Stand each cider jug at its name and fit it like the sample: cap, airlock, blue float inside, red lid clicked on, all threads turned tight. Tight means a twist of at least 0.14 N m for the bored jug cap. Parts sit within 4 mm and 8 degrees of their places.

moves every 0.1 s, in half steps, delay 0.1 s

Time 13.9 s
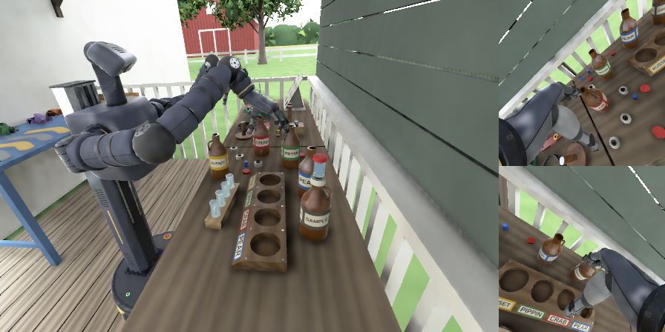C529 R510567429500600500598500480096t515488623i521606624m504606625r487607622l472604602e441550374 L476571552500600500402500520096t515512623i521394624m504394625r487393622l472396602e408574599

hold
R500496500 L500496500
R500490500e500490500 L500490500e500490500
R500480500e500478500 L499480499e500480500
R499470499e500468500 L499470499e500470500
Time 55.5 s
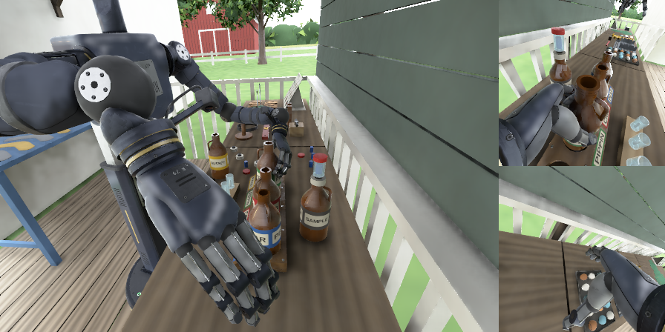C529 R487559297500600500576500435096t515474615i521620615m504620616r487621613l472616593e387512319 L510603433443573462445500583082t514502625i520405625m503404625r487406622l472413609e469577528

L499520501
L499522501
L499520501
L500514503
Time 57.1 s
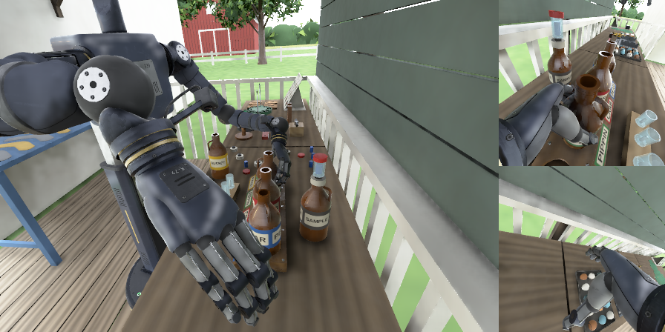C529 R487559297500600500576500435096t515474615i521620615m504620616r487621613l472616593e387512319 L510612433443573462445500583082t516502625i520405625m504404625r487406622l472413609e467579526

Lt500502500i500497500m500497500r500497500l500498500
Lt500501500i500496500m500496500r500496500
L500500500500500500500t500503500i500493500m500494500r500492500l500493498
L500502500t500510496i500487497m500489498r500487498l500483492
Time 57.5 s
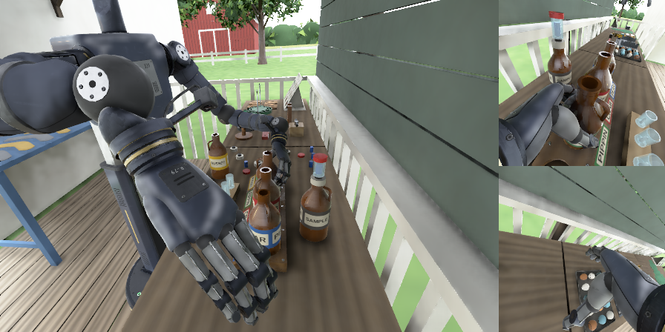C529 R487559297500600500576500435096t515474615i521620615m504620616r487621613l472616593e387512319 L510612433444573462444500583091t516508624i521402625m504401625r487403622l472411609e467579526

Lt500510495i500490497r501488498l500485493
Lt500509495i500495498
Lt500501499l500495497
Lt500497502l500496497
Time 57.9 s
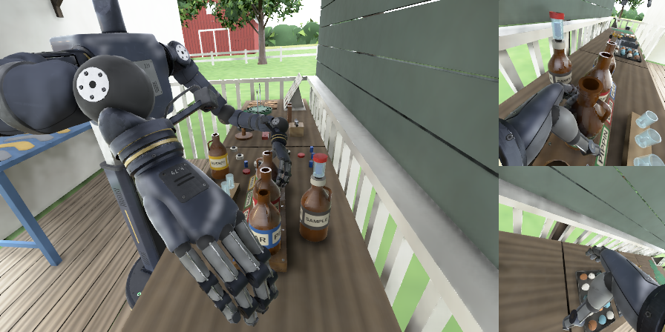C529 R487559297500600500576500435096t515474615i521620615m504620616r487621613l472616593e387512319 L510612433444573462444501583096t515519619i521390622m503391623r487390620l472396602e467579526

hold
hold
hold
L503494503t500505497i500494496m501493496r500494496l499493495
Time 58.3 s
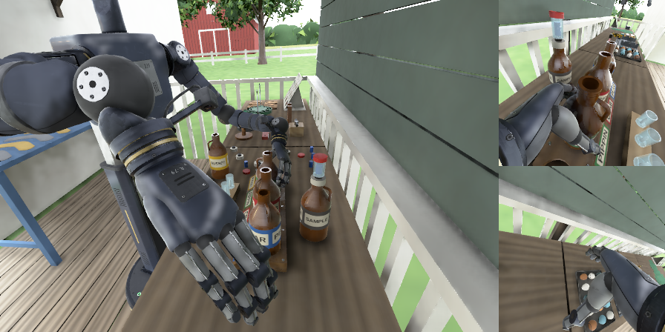C529 R487559297500600500576500435096t515474615i521620615m504620616r487621613l472616593e387512319 L510612433444573462444500583096t515516621i521390622m503390623r488389620l473395601e467579526

L511480509t500512493i500487491m501486491r500487491l499488491
L521466514t500513493
L525460515t499508495m500493495
L525456518t498503497l499495495
